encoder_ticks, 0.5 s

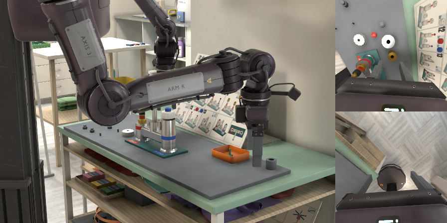R joints 12 -5 -26 87 7 -100 19, 477 -36 178, 0 0 -100, 0 -100 0, 110. L joints 6 92 -61 78 -36 12 13, 240 632 123, 0 0 -100, 94 35 0, 46. Torso joints 931. Base. Camera 335 -1282 608, -5 97 -25, 100 4 -2
2187,1995,1749,3039,2132,909,2268,110,2117,3100,1356,2939,1639,2183,2199,46,931,0,0,2048

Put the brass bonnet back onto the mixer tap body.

2187,1995,1749,3038,2132,909,2268,110,2121,3034,1370,2865,1621,2174,2372,46,931,0,0,2048
